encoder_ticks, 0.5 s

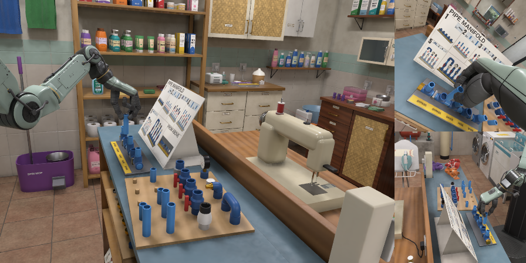R joints -12 28 89 -29 -89 43, 728 45 158, 3 -3 -100, 79 -62 4, 11, tips 19 39 148, 31 68 150, 8 70 149, -13 51 68. Torso joints 754. Camera -170 -747 500, 84 44 -32, 48 -88 6
1912,2361,3058,1713,1037,2539,11,19,39,148,31,68,150,8,70,149,-13,51,68,754

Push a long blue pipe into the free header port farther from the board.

1912,2372,3027,1715,1062,2544,0,22,57,142,28,58,146,8,63,146,-13,51,67,754
